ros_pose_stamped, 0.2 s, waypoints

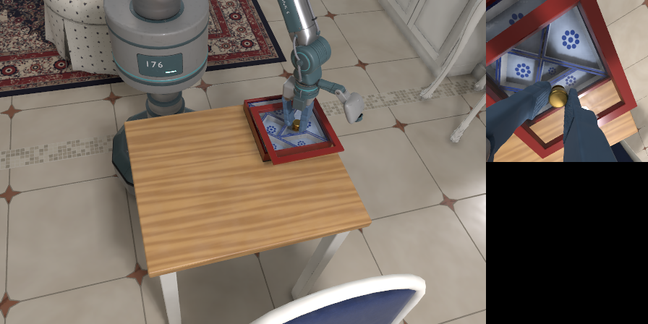R 488 401 95, 9 9 -99, 62 77 13, 26. Base. Camera 1236 44 1007, -56 15 -81, 13 99 9
pose: {position: {x: 0.4883, y: 0.4012, z: 0.0948}, orientation: {x: 0.333, y: 0.941, z: 0.058, w: 0.025}}
gripper: {position: 0.0260}
base: {forward: 0.0000, left: 0.0000, turn_left: 0.000}

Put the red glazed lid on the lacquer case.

pose: {position: {x: 0.4406, y: 0.3940, z: 0.0906}, orientation: {x: 0.339, y: 0.939, z: 0.054, w: 0.018}}
gripper: {position: 0.0168}
